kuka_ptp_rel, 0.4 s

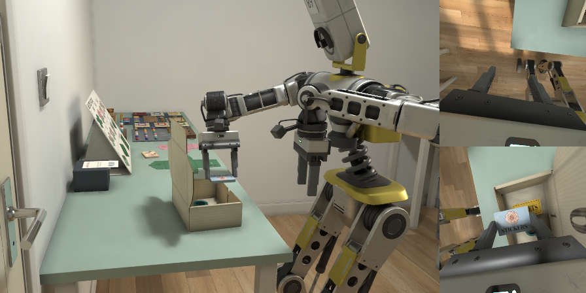R joints 72 16 -70 92 79 -86 -19, 439 42 123, 0 34 -94, 100 1 0, 69. L joints 96 80 -87 135 97 -96 45, 300 290 167, 0 0 -100, -17 -99 0, 70. Torso joints 403. Base. Camera 761 1150 497, -27 -93 -25, -96 27 3

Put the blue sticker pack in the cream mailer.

R: PTP_REL {A1 0.13, A2 -1.10, A3 -0.01, A4 -1.69, A5 0.43, A6 -0.12, A7 -1.10}
R: GRIP(64.1)
